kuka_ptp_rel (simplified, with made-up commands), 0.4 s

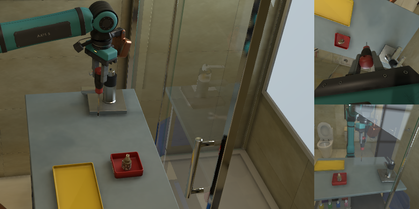R joints -20 -4 85 0 98 -25, 573 186 1134, 0 -1 -100, -71 70 0, 31. Base. Camera 644 -1308 2104, 7 81 -58, 99 -2 11

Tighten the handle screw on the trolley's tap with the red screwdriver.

PTP_REL {A1 -6.03, A2 4.40, A3 -7.73, A4 -0.05, A5 2.96, A6 -34.24}
GRIP(21.5)
